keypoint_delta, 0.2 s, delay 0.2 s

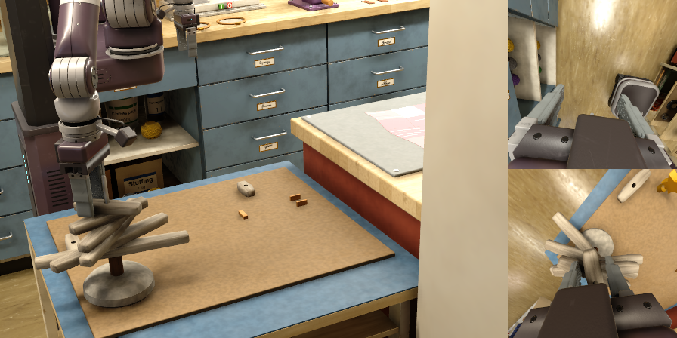R -309 552 1161, -1 100 -1, 22 1 98, 44. L -250 607 2409, 0 100 0, 39 0 -92, 94. Base. Camera 737, -2 40 92, 100 5 0

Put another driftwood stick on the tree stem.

R500452500500501500500501500 L500500500 B500500500
